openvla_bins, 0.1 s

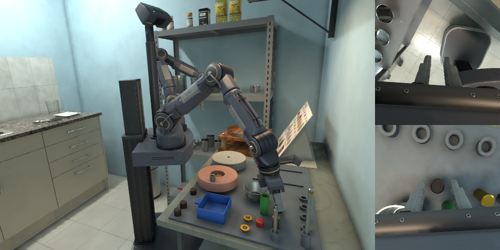R 310 266 750, 30 93 20, -15 26 -95, 44. L 107 -120 1598, 5 97 25, 6 25 -97, 22. Base. Camera 503, -5 -97 -25

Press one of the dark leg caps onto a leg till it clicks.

128 131 129 128 128 128 101 128 128 128 128 128 128 50 128 128 128
